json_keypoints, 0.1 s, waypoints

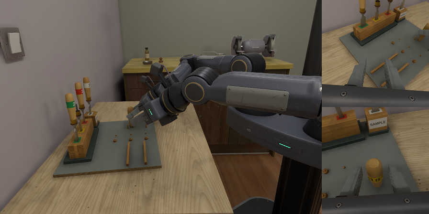R 488 -453 78, 65 -47 -60, -58 -81 0, 46. L 594 -140 191, 32 -77 -55, -92 -38 0, 31. Base. Camera 833 378 436, -48 -80 -35, -85 52 -3
{"right": {"points": [410.2, -397.4, 149.9, 507.6, -426.6, 78.2, 469.2, -480.0, 78.0]}, "left": {"points": [555.6, -46.8, 257.0, 570.5, -149.3, 191.3, 617.8, -129.8, 191.4]}, "base": [0.0, 0.0, 0.000]}

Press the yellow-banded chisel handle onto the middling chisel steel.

{"right": {"points": [413.2, -400.7, 147.1, 499.4, -445.4, 75.5, 484.5, -466.5, 75.4]}, "left": {"points": [555.4, -45.9, 256.3, 570.3, -149.0, 191.5, 617.6, -129.4, 191.4]}, "base": [-0.1, -0.1, 0.000]}
